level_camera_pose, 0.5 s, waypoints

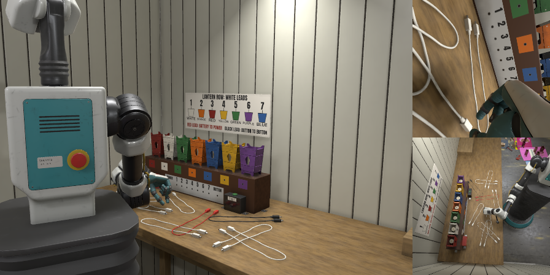R -175 487 1490, 45 84 -29, 54 0 84, 7, tips 15 30 124, 16 62 125, 6 44 74, -10 40 66, -21 39 59. Base. Camera 530, 0 14 99, 100 0 0
R456622622545584471554500584007t500500500i500500500m500500500r500500500l500500500 B500500500

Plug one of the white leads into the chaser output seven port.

R458626622546584471554499584012t500497501i499503501
